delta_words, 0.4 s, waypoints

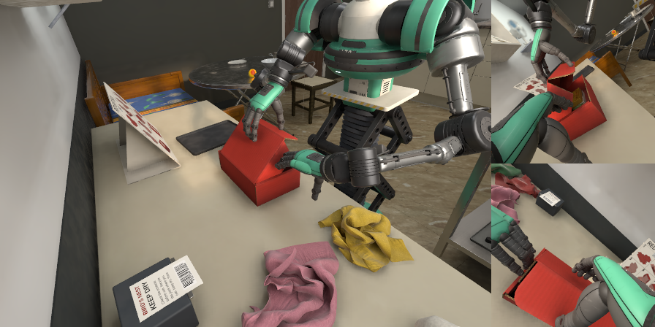R 38 330 684, 3 100 2, -86 4 -50, 84, tips 15 -2 124, 21 96 125, 4 96 126, -12 97 121, -27 96 107. L 114 414 550, -23 91 34, 50 41 -76, 96, tips 15 12 123, 21 -103 125, 3 -106 125, -13 -107 122, -28 -105 102. Base. Camera 1298, -4 54 84, 100 8 0

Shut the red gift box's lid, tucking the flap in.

R right 0 tipaway 0 open 1t500500500m500500500r500500500l499502500 L left 1 down 23 away 2 tipaway 0t500500500i500498499m501499500r500500500l500500500
